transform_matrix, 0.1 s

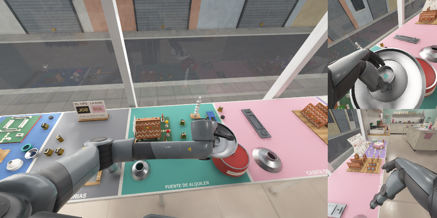R 398 -680 332, 59 0 -81, 1 -100 0, 96, tips 17 -13 122, 29 106 123, 6 107 125, -18 107 121. L 491 -190 178, -7 -32 -94, -98 20 0, 53, tips 17 -7 124, 26 -77 125, 6 -75 125, -14 -43 56. Base. Camera 131 9 730, 69 8 -72, 11 -99 0
right matrix: 0.807 0.005 0.591 0.398 0.006 -1.000 0.000 -0.680 0.591 0.004 -0.807 0.332; gripper: 0.096; thumb: 0.017 -0.013 0.122; index: 0.029 0.106 0.123; middle: 0.006 0.107 0.125; ring: -0.018 0.107 0.121
left matrix: -0.188 -0.980 -0.067 0.491 -0.926 0.199 -0.320 -0.190 0.327 0.002 -0.945 0.178; gripper: 0.053; thumb: 0.017 -0.007 0.124; index: 0.026 -0.077 0.125; middle: 0.006 -0.075 0.125; ring: -0.014 -0.043 0.056
base: 0.000 0.000 0.000

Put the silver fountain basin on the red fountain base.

right matrix: 0.806 0.006 0.591 0.397 0.006 -1.000 0.001 -0.680 0.591 0.003 -0.806 0.333
left matrix: -0.252 -0.964 -0.089 0.484 -0.911 0.267 -0.315 -0.239 0.327 0.002 -0.945 0.159; gripper: 0.038; thumb: 0.020 -0.042 0.118; index: 0.025 -0.059 0.121; middle: 0.006 -0.058 0.119
